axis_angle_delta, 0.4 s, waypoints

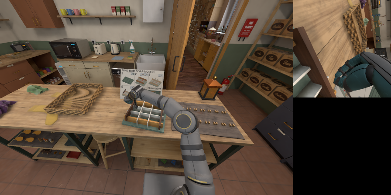R 588 337 129, 45 -14 -88, 19 98 -6, 0, tips 14 36 104, 18 47 105, 3 44 103. Base. Head 5 39. Camera 25 166 646, 78 6 -63, 8 -100 0

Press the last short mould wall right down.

position: -1.4 0.2 0.0; thumb: 0.0 0.1 0.0; index: -0.1 -0.5 -0.1; middle: 0.0 -0.2 -0.1
head: -0.1 0.0
